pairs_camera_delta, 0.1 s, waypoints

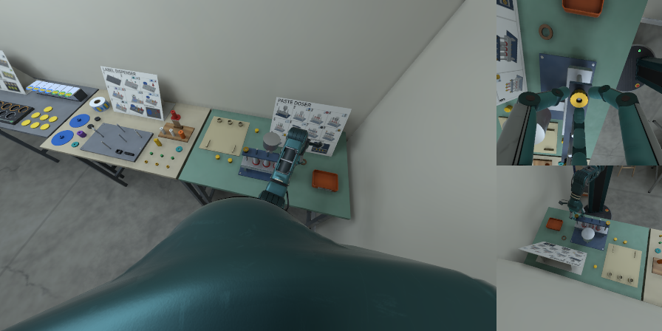R 217 -39 825, 0 49 87, -58 71 -40, 35, tips 0 -26 152, 22 13 152, -22 13 152. Base. Camera 902, 0 -49 -87

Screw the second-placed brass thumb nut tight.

position x=+0 y=-1 z=+0 rotation rx=-0.1 ry=+0.2 rz=+0.5 grip=-9 thumb thumb_x=+0 thumb_y=+5 thumb_z=+0 index index_x=-4 index_y=-2 index_z=+0 middle middle_x=+4 middle_y=-2 middle_z=+0 | base forward=+0 left=+0 turn_left=+0.0
